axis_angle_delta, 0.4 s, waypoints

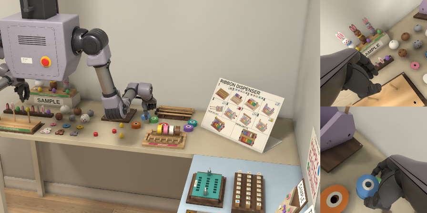R 498 -334 857, -1 -2 -100, 100 8 -1, 31, tips 13 14 124, 23 76 125, 5 44 65, -12 41 57, -27 38 53. L 312 323 975, 0 0 -100, -100 0 0, 20, tips 15 -30 125, 22 -65 126, 5 -64 125, -11 -40 67, -27 -37 59. Base. Camera -1583 -865 1849, 90 19 -40, 21 -98 0

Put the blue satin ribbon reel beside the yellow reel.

right position: -4.4 -2.6 1.3; rotation: -0.99 -0.11 -0.08 17.5; gripper: 1.5; thumb: 0.7 3.5 -0.9; index: -0.3 -3.4 -1.2; middle: 0.0 0.1 -0.2; ring: 0.0 0.1 -0.2; little: 0.0 0.1 -0.2
left position: 0.0 0.0 0.0; gripper: 2.0; thumb: 0.0 0.0 0.0; index: 0.0 0.1 0.0; middle: 0.0 0.0 0.0; ring: 0.0 -0.1 0.0; little: 0.0 0.0 0.0
base: 0.0 0.0 0.0
